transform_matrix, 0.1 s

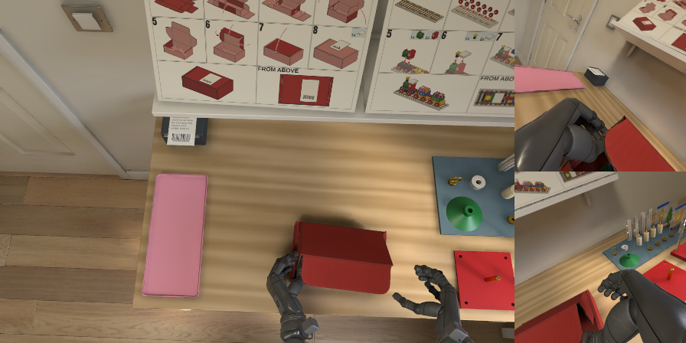R 498 -116 188, 39 66 -64, 80 -59 -13, 67, tips 15 5 124, 21 88 125, 4 88 125, -12 88 122, -27 88 110. L 523 134 120, 86 -35 -37, -37 -93 0, 0, tips 16 -39 124, 21 -55 126, 4 -54 126, -12 -54 121, -27 -53 109. Base. Camera 369 202 1163, 33 6 -94, 16 -99 -1
right matrix: 0.463 0.798 0.387 0.498 0.461 -0.589 0.664 -0.116 0.757 -0.129 -0.640 0.188; gripper: 0.067; thumb: 0.015 0.005 0.124; index: 0.021 0.088 0.125; middle: 0.004 0.088 0.125; ring: -0.012 0.088 0.122; little: -0.027 0.088 0.110
left matrix: 0.345 -0.372 0.861 0.523 -0.138 -0.928 -0.346 0.134 0.928 0.001 -0.372 0.120; gripper: 0.000; thumb: 0.016 -0.039 0.124; index: 0.021 -0.055 0.126; middle: 0.004 -0.054 0.126; ring: -0.012 -0.054 0.121; little: -0.027 -0.053 0.109
base: 0.000 0.000 0.000

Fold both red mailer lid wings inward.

right matrix: 0.453 0.860 0.234 0.508 0.573 -0.483 0.662 -0.103 0.683 -0.166 -0.712 0.206; gripper: 0.068; middle: 0.004 0.089 0.125; little: -0.027 0.090 0.108
left matrix: 0.348 -0.377 0.858 0.523 -0.137 -0.926 -0.351 0.133 0.927 0.005 -0.374 0.119; thumb: 0.017 -0.049 0.121; index: 0.021 -0.048 0.123; middle: 0.005 -0.047 0.123
